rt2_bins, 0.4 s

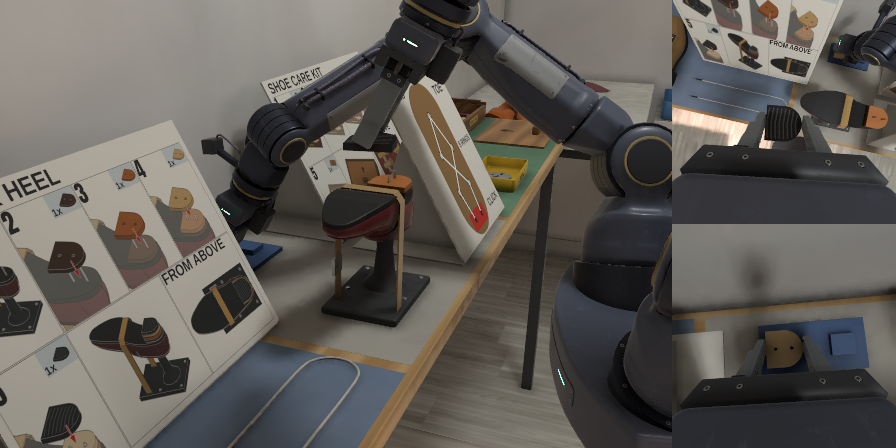R 669 -119 36, 46 -12 -88, -26 -97 0, 53. L 413 128 298, 44 -5 -90, -11 -99 0, 52. Camera 333 910 479, 14 -93 -35, -99 -15 0

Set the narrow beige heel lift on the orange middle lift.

0 128 128 132 128 129 128 156 128 128 128 128 128 128 157
